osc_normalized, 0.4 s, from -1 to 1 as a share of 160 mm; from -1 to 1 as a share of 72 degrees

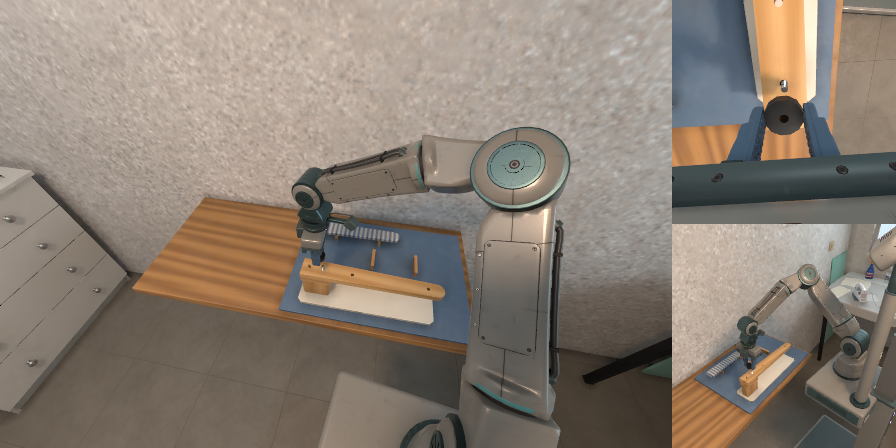R 406 352 193, 0 0 -100, -99 -14 0, 35. Base. Camera 0 174 771, 66 21 -72, 30 -95 0

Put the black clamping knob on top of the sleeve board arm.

[-0.005, -0.055, -0.107, 0.000, 0.000, 0.000, 0.54, 0.000, 0.000, 0.000]
